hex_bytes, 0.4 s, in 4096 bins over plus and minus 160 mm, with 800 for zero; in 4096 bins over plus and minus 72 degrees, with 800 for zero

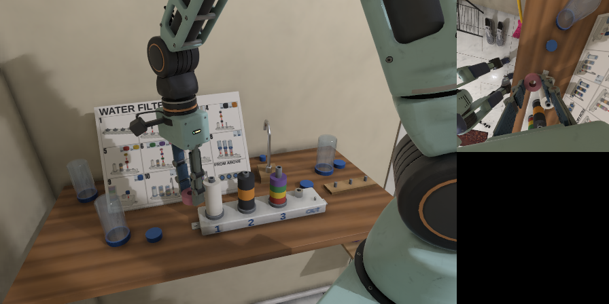R -100 354 503, -1 100 0, -65 0 76, 39. Base. Camera 1367, -2 47 88, 100 5 0

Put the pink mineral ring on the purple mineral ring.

3BD6E864A800800800C1D800800800
